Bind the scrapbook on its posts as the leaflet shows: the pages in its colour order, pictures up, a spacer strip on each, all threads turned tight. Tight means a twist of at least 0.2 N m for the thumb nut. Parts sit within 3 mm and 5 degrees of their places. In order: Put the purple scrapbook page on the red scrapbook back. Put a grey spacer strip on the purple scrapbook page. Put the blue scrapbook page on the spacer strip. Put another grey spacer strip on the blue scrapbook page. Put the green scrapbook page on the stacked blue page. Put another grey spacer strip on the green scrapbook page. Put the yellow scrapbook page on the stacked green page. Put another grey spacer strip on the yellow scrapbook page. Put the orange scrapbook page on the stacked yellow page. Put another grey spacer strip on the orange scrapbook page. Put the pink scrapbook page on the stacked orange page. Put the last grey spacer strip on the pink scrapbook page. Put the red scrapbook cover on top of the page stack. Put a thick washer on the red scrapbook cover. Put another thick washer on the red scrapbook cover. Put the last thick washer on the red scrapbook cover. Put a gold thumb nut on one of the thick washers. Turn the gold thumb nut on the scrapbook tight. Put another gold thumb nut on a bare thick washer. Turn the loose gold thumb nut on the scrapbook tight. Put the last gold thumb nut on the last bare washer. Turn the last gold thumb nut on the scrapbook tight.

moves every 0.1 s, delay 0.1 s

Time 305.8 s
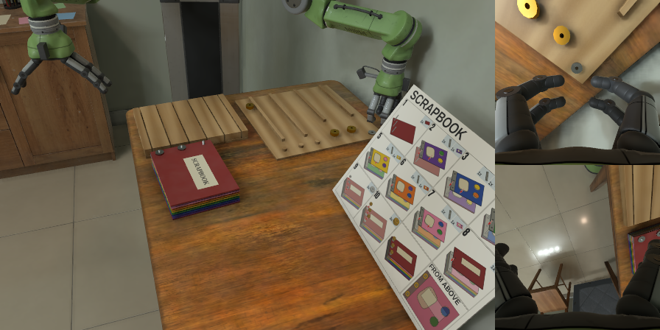C537 R387620475500600500600500505126t518400627i518603629m482601629r482397628e398571551 L591656505500600500553500585035t518525631i518475631m482475631r482526631e535585558

L498519501t500496499i500503499m500503499r500497499
L498523502500500499500t500494499i500506498m500506498r500494498
L498521501t500499500i500503500m500503500r500497500
L499516500t500501500i500503499m500503499r500497499
L499511501t500502501i500500501m500500501r500500501
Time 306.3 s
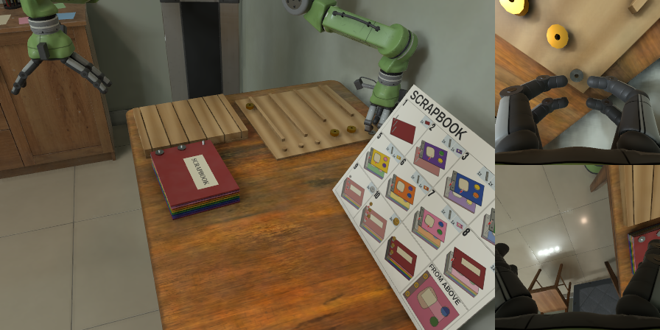C537 R387620475500600500600500505126t518400627i518603629m482601629r482397628e398571551 L590665505500600500553500585024t518520630i518480629m482480630r482521630e536585557

L499506501t500501500i500501500m500502500r500498500
Lt500497499i500505499m500505499r500495499
Lt500499500i500500501m500499500r500500501
Lt500497501i500501501m500502501r500499501
Lt500496501i500504501m500504501r500496501
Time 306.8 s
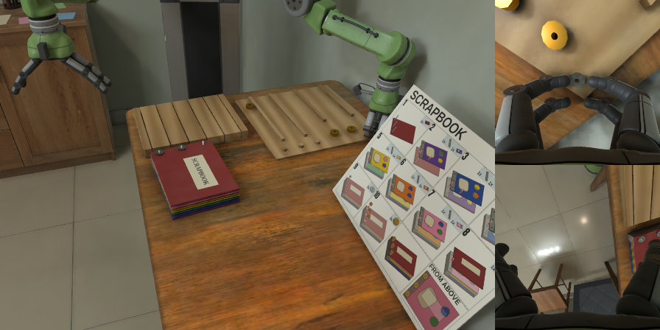C537 R387620475500600500600500505126t518400627i518603629m482601629r482397628e398571551 L590668505500600500553500585022t518520630i518482630m482482630r482518630e536586557

Lm500504500
Lt500496500i500505500m500505500r500495500
Lt500496500i500505500m500505500r500495500
Lt500501500i500500499m500505500r500495500
Li500500499m500505500r500495500
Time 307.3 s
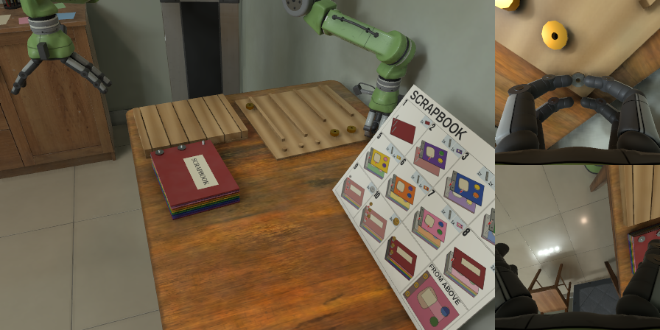C537 R387620475500600500600500505126t518400627i518603629m482601629r482397628e398571551 L590668505500600500553500585015t518516631i518485631m482488631r482512631e536586557

Lm500505500r500495500
Lm500505500r500495500
Lt500498500m500501500r500499500
Lt500495499i500504499m500503498r500497498
Lt500494498i500507498m500505497r500495497
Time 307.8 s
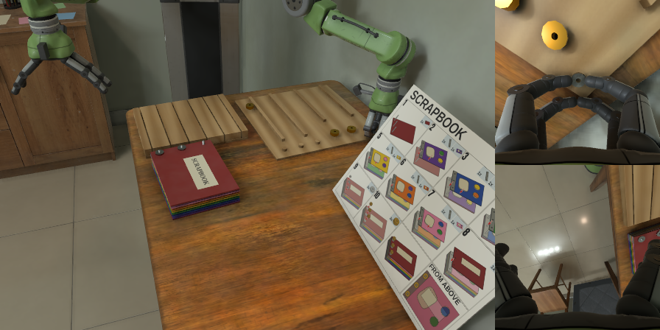C537 R387620475500600500600500505126t518400627i518603629m482601629r482397628e398571551 L590668505500600500553500585016t518516631i518485630m482493631r482507631e536586557

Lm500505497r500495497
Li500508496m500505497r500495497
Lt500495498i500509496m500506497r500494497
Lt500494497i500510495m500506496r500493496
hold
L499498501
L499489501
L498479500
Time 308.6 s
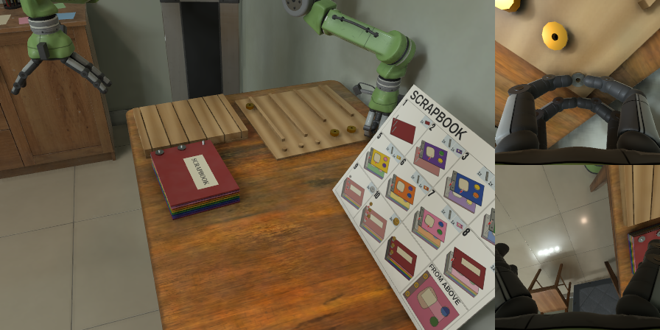C537 R387620475500600500600500505126t518400627i518603629m482601629r482397628e398571551 L590667505500600500553500585014t518515631i518485631m482494630r482506630e536586557

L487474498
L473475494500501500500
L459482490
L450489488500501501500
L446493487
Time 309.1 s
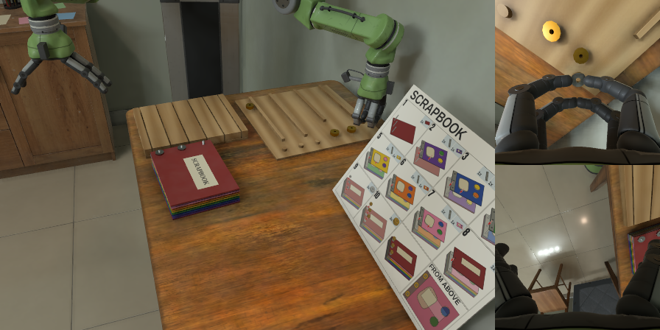C537 R387620476500600500600500505126t518400627i518603629m482601629r482397628e398571551 L578656501501600500554500584014t518515631i518485631m482494630r482506630e529586560

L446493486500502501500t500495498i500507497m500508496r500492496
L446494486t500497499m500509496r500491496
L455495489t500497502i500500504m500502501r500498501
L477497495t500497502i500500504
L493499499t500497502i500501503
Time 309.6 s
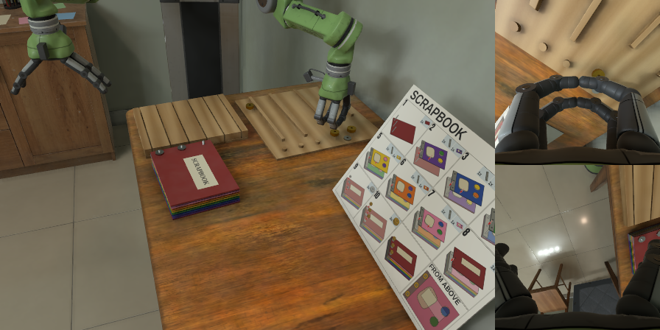C537 R387620475500600500600500505126t518400627i518603629m482601629r482397628e398571551 L552653494501600500555500583000t518508630i518494629m482494631r482506631e517586563

Lt500499500i500501500m500503498r500496498
L500499501500500500500t500498498i500503498m500506497r500494497
L503499501500502500500t500501499i500500499m500502498r500498498
L506498501500505500500t500509500i500490500m500492499r500508499
L511497502500509500500t500516501i500482501m500483499r500517499
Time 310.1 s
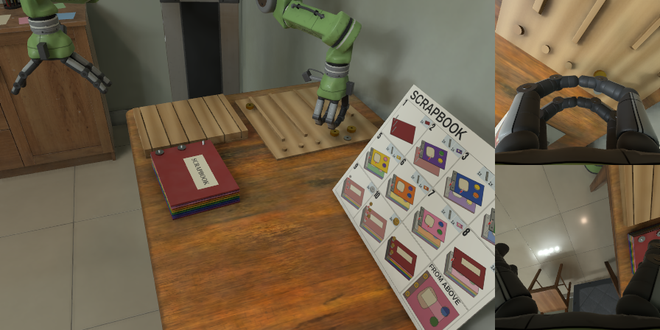C537 R387620475500600500600500505126t518400627i518603629m482601629r482397628e398571551 L553653494500600500557500582000t518508631i518494630m482493631r482506632e516586563

L515497502500512500500t500516500i500482500m500482499r500519499
L518497502500514500500i500488501m500487500r500514500
L519496503500516500500i500494500
L520496503500517500500
L520496503500516500500
